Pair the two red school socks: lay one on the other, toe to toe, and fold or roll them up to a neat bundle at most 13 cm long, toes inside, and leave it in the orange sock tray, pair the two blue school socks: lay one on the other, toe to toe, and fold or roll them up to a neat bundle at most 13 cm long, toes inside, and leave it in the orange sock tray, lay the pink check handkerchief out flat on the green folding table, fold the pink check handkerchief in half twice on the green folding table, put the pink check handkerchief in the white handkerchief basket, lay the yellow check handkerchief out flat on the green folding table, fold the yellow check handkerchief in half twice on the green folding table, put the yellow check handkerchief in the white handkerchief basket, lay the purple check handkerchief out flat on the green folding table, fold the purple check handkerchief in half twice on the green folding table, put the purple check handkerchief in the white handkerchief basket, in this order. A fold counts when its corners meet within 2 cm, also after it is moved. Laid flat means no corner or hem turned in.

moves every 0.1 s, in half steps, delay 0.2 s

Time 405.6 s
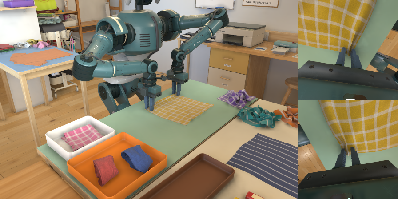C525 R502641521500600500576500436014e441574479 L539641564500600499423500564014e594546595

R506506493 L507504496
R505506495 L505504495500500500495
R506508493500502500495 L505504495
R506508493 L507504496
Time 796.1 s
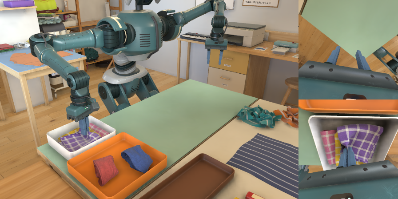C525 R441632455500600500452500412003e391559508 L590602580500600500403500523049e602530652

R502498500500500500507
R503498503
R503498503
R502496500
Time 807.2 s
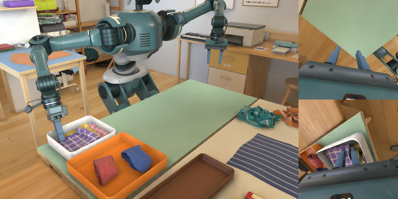C525 R420635448523591465451542577021e379566535 L590602580500600500403500523049e602529651

R500488502
R500482502
R500482502501498502500e500502502
R500484502505494503500
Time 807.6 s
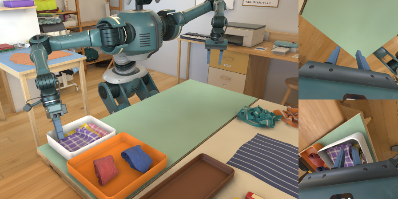C525 R420633449523591465451542576022e379566536 L590602580500600500403500523049e602529651

R501486504509492504500
R501488504509492506503
R501490504509492506500
R501490504511492507500
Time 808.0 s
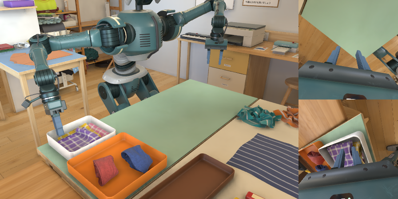C525 R420630449522592469448538576022e379565535 L590602580500600500403500523049e602530651

R500492506511492507500
R502494507511492507500
R504496507509492506500
R504498507509492506500
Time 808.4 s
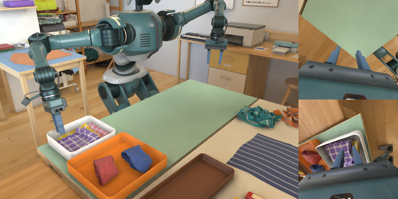C525 R420628451519596478440529575025e380563531 L590602580500600500403500523049e602530651

R502500507507494504500
R501500504505496503500
R501500502
hold
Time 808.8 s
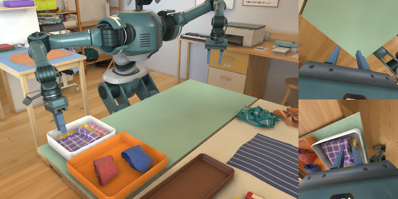C525 R421627452516597484436522573025e381562528 L590602580500600500403500523049e602530652

hold
hold
R500500498500494500500
R500500498501488502500
R500500498501484504500
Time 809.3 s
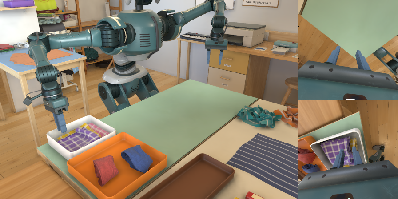C525 R421627453515598486435521573025e381561528 L590602580500600500403500523049e602530651

R502500499501482504500
R502500499501476504500
R503500497500472506500e505504489
R503500497500470506500
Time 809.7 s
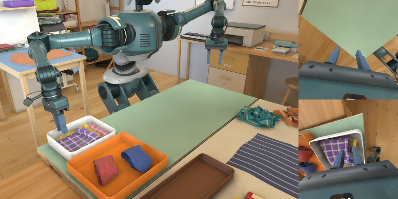C525 R421627452514598488427519566025e381561526 L590602580500600500403500523049e602530651

R503500497500468508500
R503500497500466508500
R503500495500466508497
R503500497502466507500
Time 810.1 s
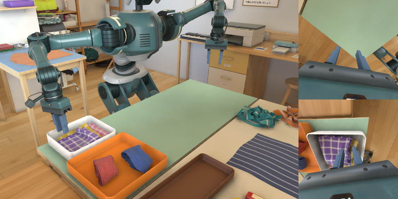C525 R422627451512599491413514548025e383561523 L590602580500600500403500523049e602530651

R503500497502466507500
R503500495500466508500e507504489
R501500496500466508500
R503500497500466506500
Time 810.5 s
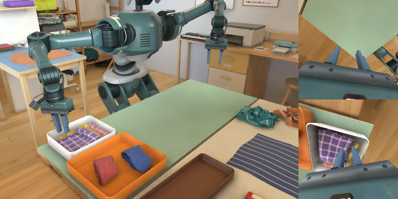C525 R422627451508600495403509524022e384560520 L590602580500600500403500523049e602530651

R503502495501466504500
R503504495501464502500
R501506494501464502500
R503508495501464504500
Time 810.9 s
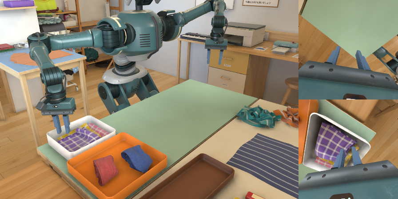C525 R423627450504600496400505501022e385560517 L590602580500600500403500523049e602530652

R503510495501464504500
R501510494501466502500
R501512496503466503500
R502512499501468504500
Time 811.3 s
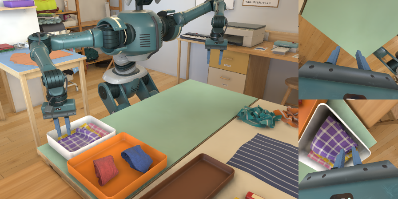C525 R424629448502600498404502471022e387560514 L590602580500600500403500523049e602530652

R502510500501470504500e503506495 Le502500500
R500510500501482502500
R500510500500494500500
R498508501
